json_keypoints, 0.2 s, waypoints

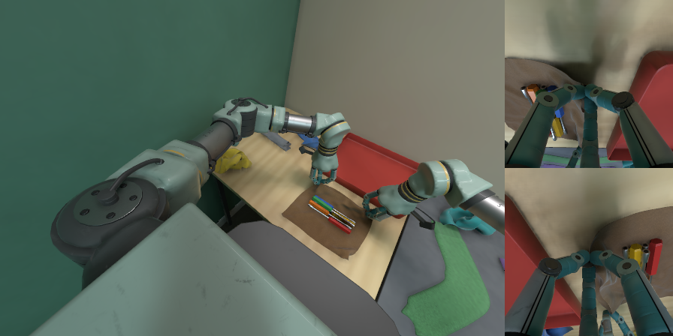R 545 -104 42, 1 15 -99, -67 73 10, 3, tips 0 -7 148, 6 6 147, -11 6 145. L 557 93 41, -1 -15 -99, 88 47 -8, 0, tips 0 2 147, 5 -10 147, -10 -2 144. Base. Camera 87 49 591, 49 41 -77, 64 -77 0
{"right": {"points": [543.3, -122.0, 160.2, 552.4, -112.5, 40.3, 537.1, -95.7, 42.7], "thumb": [0.0, -7.2, 147.8], "index": [6.0, 6.0, 147.4], "middle": [-10.9, 6.2, 144.8]}, "left": {"points": [557.7, 110.7, 160.1, 565.9, 97.5, 40.6, 548.3, 88.2, 42.1], "thumb": [0.0, 1.9, 146.7], "index": [4.8, -9.5, 146.6], "middle": [-10.1, -2.5, 144.4]}, "base": [0.0, 0.0, 0.000]}

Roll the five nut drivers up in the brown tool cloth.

{"right": {"points": [536.8, -132.4, 163.6, 547.2, -110.8, 45.6, 531.6, -98.6, 48.1], "thumb": [0.0, 5.6, 140.9], "index": [-8.4, -4.7, 137.6], "middle": [-2.3, 1.3, 140.0]}, "left": {"points": [551.8, 120.9, 164.6, 561.0, 96.8, 47.0, 542.1, 90.4, 48.5], "thumb": [0.0, -8.7, 140.8], "index": [-5.9, 3.1, 138.5], "middle": [-1.0, -0.8, 140.2]}, "base": [0.1, 0.1, 0.000]}
